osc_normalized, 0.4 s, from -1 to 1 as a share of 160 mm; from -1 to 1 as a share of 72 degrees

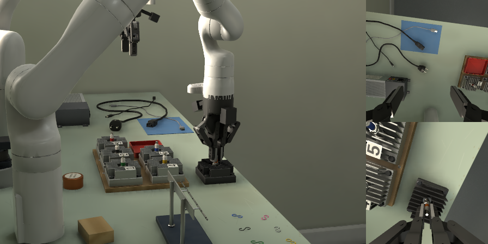R 517 -137 70, -1 1 -100, 97 23 0, 9. L 432 357 260, 0 0 -100, 0 -100 0, 85. Camera -68 -1459 511, 34 91 -25, 94 -35 1

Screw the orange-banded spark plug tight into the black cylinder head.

[0.003, 0.000, 0.005, 0.001, 0.003, -0.422, 1.00, 0.000, 0.000, 0.000, 0.000, 0.000, 0.000, -1.00]
